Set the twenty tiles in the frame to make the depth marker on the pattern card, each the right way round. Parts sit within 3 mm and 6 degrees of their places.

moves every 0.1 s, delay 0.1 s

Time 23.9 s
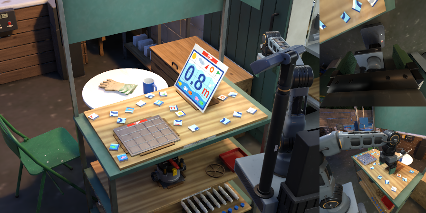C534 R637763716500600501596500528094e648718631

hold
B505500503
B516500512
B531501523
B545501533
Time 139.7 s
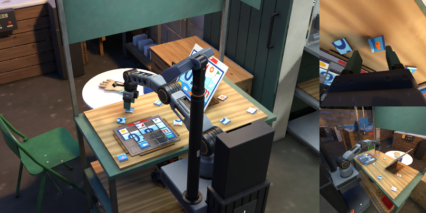C534 R455832746486599503525501597062e514767679

hold
hold
R500501500
hold
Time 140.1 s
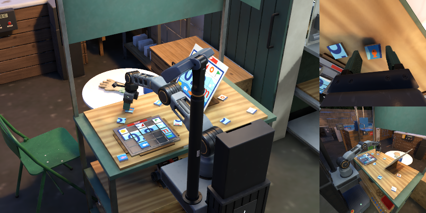C534 R454834748480598505520500598062e515769680

R500502500
R500511500
R501519500
R501518500
R501510500
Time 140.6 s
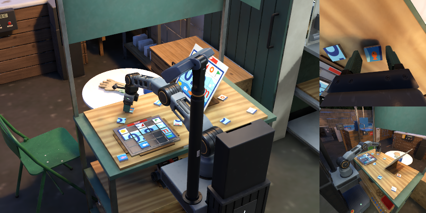C534 R454839748480598505520500598062e514771680

hold
R500501500
hold
hold
R500500500499500500474
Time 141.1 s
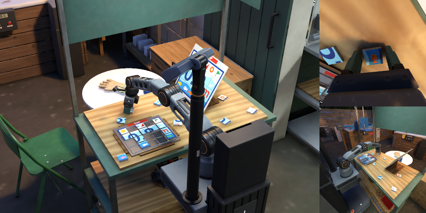C534 R454841748480598505520500598062e514771681

hold
hold
hold
hold
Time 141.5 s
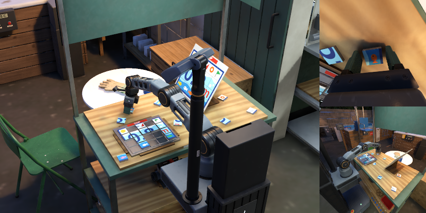C534 R454841748480598504520500598059e514772681

hold
hold
hold
R500493500
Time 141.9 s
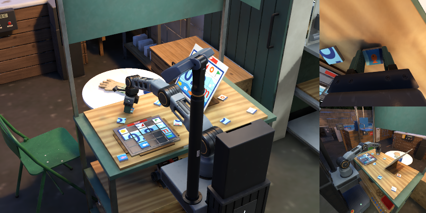C534 R454841748480598504520500598045e514772681

R500480500
R502473496500504500500
R505476490500510500500
R509484483500516500500
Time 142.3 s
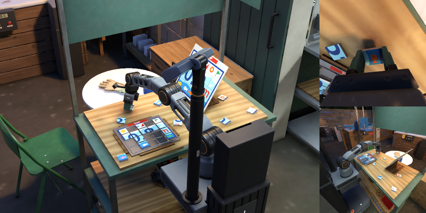C534 R454835748480598504522500598045e515768680

R512488477500521500500
R515491472500526499500
R517493468500530499500
R519494465500533499500
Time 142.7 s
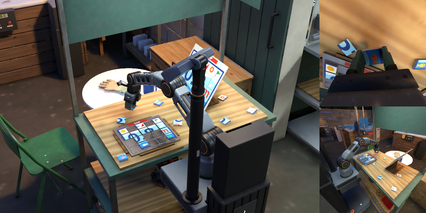C534 R459829739482598510550500587045e519752672

R521494461500537500500
R523496459500539500500
R524497458500540499500
R523498458499540499500
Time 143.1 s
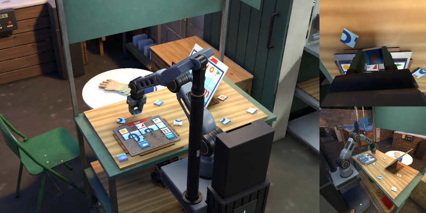C534 R469827721490598519590500544045e525734656

R523499458499540500500
R523500458500541500500
R523501457500541499500
R523502457499540499500
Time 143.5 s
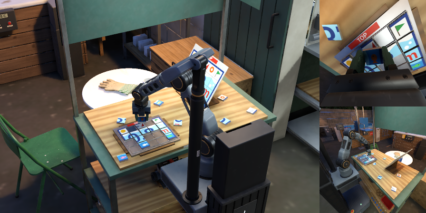C534 R477826705500598521600501494045e529729648

R523503457499540499500
R523504457500541499500
R523506456500541500500
R520510461499536500500
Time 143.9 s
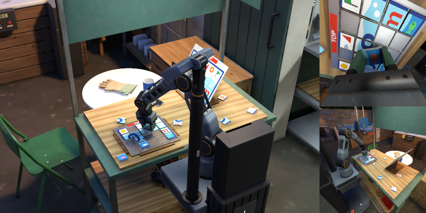C534 R487828687512598517580500440045e533724640

R516514469499529500500
R509513480499519499500
R504507491
R501502498500502500500
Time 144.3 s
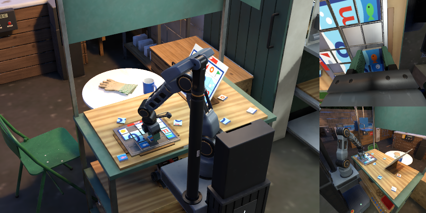C534 R494833673518598510547500412045e534723637

R500500500
hold
R499503500
R498509500
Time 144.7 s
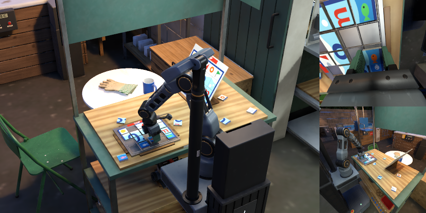C534 R494834673518598510546500411045e534723637

R498512500
R499510500
R500506500
hold
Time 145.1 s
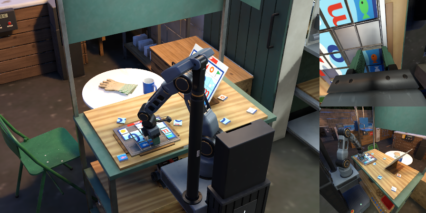C534 R493838673518598510546500411045e532724638

hold
R500501500500500500510
R500501500500500500509
hold
hold
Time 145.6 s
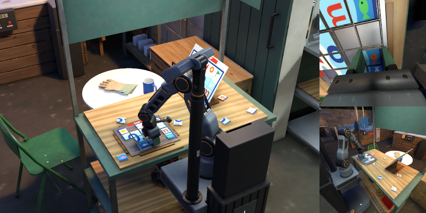C534 R494838673518598510546500411045e531724639

hold
hold
R500498500
R500490500
R500479500
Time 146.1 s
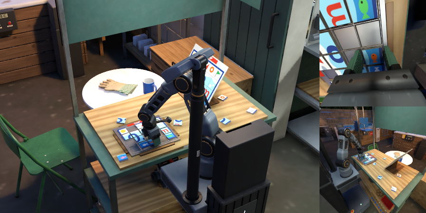C534 R493838673518598510546500411054e531724639

R498465496500501500500
R497455492499503501500
R506448490498505503500
R519447492497508505500
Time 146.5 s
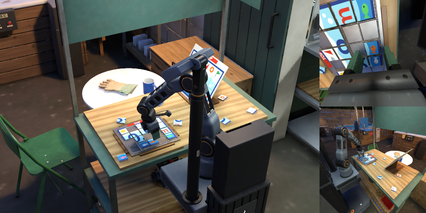C534 R493824671518598509545500411054e540721633

R533451496497510507500
R542458500497511508500
R549466504496511509500
R553472507496511509500
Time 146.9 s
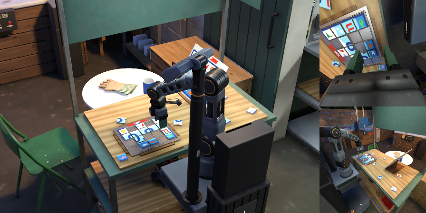C534 R507802670507600503531501405054e565717615

R555476509497511509500
R556479511498510509500
R556483514498508509500
R556485517498507509500
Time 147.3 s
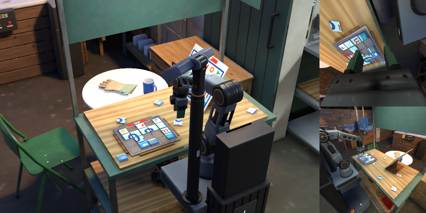C534 R527793673494600499518500402054e569720602

R556486520499506509500
R556487522499505509500
R555489525499503509500
R554490529499502509500
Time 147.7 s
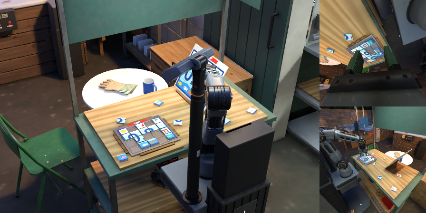C534 R551786681480598498510500400054e558720599

R553491532499500508500
R552493534499500508500
R549495538499500508500
R547496542500500508500
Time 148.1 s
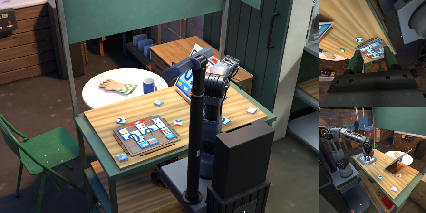C534 R573782694467594497509500400054e558717618

R544497546500502508500
R542499548500504508500
R537500551500507507500
R533501554500510506500
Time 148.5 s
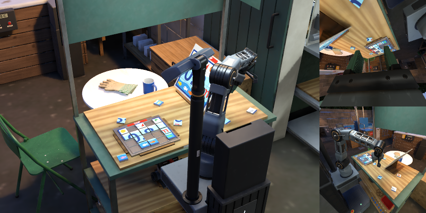C534 R591780712456590497506500400054e571721641

R528503557500514506500
R525506560501519505500
R520511562501523505500
R515517562501525504500
